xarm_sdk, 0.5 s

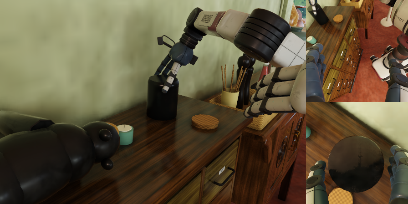R 507 -610 123, 46 -5 -89, -10 -100 0, 126, tips 0 -75 145, 23 74 147, 0 74 147, -23 74 147. L 417 19 260, -27 -73 -63, -83 51 -23, 126, tips 0 76 145, 23 -74 147, 0 -74 147, -23 -74 147. Camera 693 370 420, -14 -93 -35, -99 13 4
right.set_servo_cartesian([507.2, -609.8, 123.3, 179.8, -27.4, -5.6])
right.set_gripper_position(850)
right.move_thumb(0.0, -75.3, 145.1)
right.move_index(23.0, 73.6, 146.7)
right.move_middle(0.0, 73.6, 146.7)
right.move_ring(-23.0, 73.6, 146.7)
left.set_servo_cartesian([417.5, 19.4, 260.2, -159.9, -47.7, -136.8])
left.set_gripper_position(850)
left.move_thumb(0.0, 75.7, 144.9)
left.move_index(23.0, -74.1, 146.5)
left.move_middle(0.0, -74.1, 146.5)
left.move_ring(-23.0, -74.1, 146.5)

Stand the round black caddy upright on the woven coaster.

right.set_servo_cartesian([508.0, -609.9, 120.5, 179.8, -27.5, -5.7])
right.set_gripper_position(725)
right.move_thumb(0.0, -63.3, 145.1)
right.move_index(23.0, 61.6, 146.7)
right.move_middle(0.0, 61.6, 146.7)
right.move_ring(-23.0, 61.6, 146.7)
left.set_servo_cartesian([417.6, 19.7, 260.1, -159.9, -47.7, -136.8])
